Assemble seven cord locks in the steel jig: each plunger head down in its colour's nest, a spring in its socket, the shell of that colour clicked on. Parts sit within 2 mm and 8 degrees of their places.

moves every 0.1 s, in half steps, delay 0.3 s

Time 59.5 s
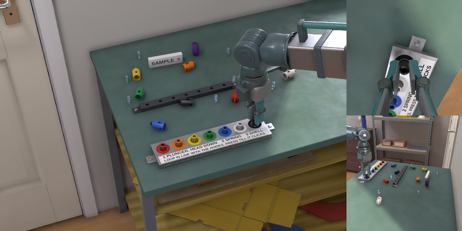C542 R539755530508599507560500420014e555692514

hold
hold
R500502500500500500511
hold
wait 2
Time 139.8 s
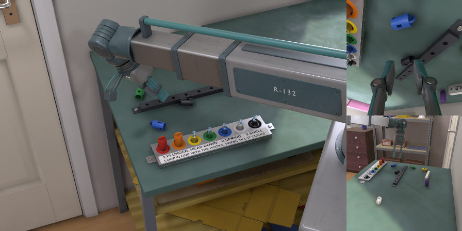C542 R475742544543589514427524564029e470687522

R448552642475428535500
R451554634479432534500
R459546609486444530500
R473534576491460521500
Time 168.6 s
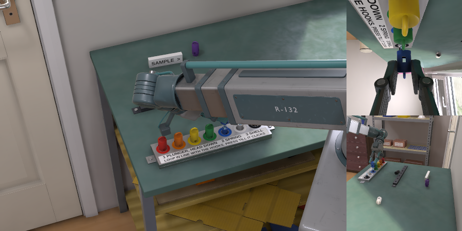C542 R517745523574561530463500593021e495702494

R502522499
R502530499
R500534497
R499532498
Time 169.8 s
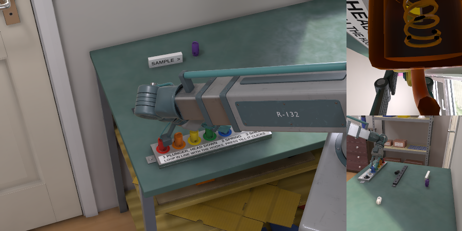C542 R517753522574560530463500593021e495709494

hold
hold
hold
hold
R500496500
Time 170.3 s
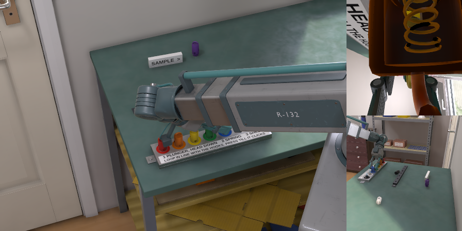C542 R517754522574560530463500593029e494709494

R500490500
R503476503498500501500
R508460509497500505500
R521454524490500516500
R540460544482500531500
R559472566475498545500
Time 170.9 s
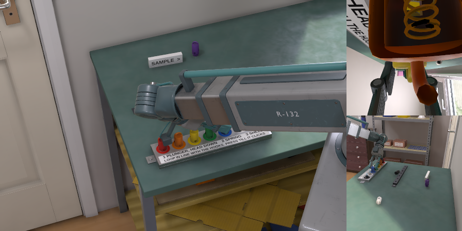C542 R517752522574561530463500593029e495708494

R572484581469496556500
R578492588465496561500
R581494591465494564500
R581496591468494564500
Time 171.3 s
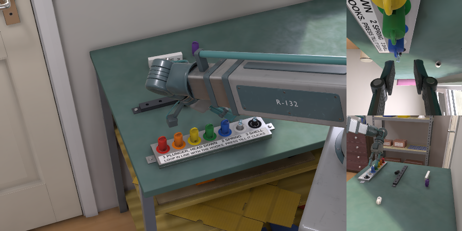C542 R522746529564573524463503593029e504696501

R581496591470494563500
R582498590470496563500
R582498593468496564500
R583502595468494567500
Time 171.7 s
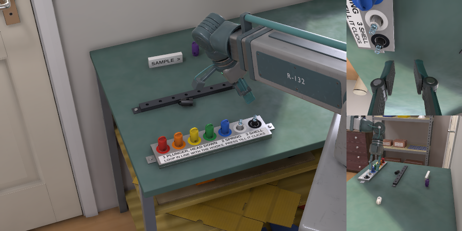C542 R535745543534594508459508591029e529686519

R585510596469494568500
R586520598469494568500
R586530595469496568500
R583538595471496567500
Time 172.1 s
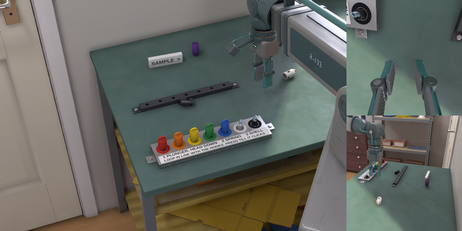C542 R548744558499599490454509588029e556683540

R578540588474496565500
R568538576479496555500
R548526553484498540500
R530516532491498523500
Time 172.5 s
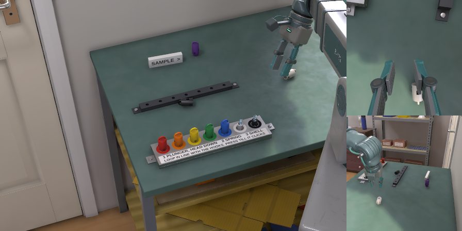C542 R562748574462588472449505586029e584693565

hold
hold
R501502502498500501500
hold
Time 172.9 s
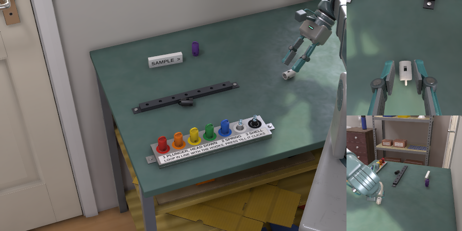C542 R571753584441572463447500585029e602705581

hold
R500512500
R499522498500500497500
R500530500
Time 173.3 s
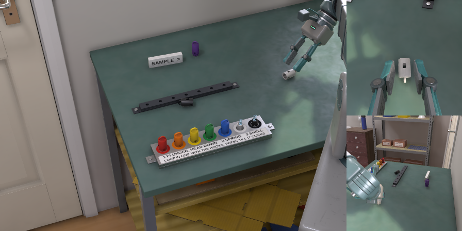C542 R572754585440570462446500584029e603707583

R500530500
R500526500
R500522500
hold
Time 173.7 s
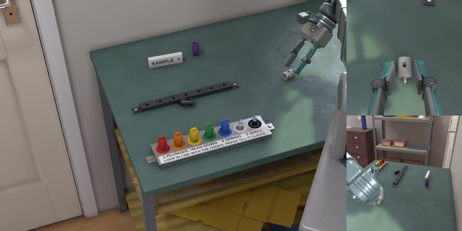C542 R572757585440571462446500584029e602709583

hold
hold
hold
R500500500500500500471
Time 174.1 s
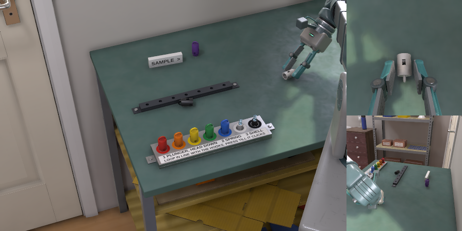C542 R572760585441571462446500584029e602712583

hold
hold
hold
hold
hold
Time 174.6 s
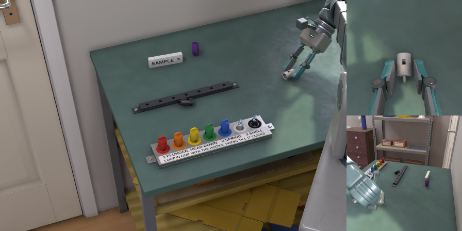C542 R572761585441571462446500584026e602712583

hold
R500494500
R497486497500500497500
R489464483504502489500
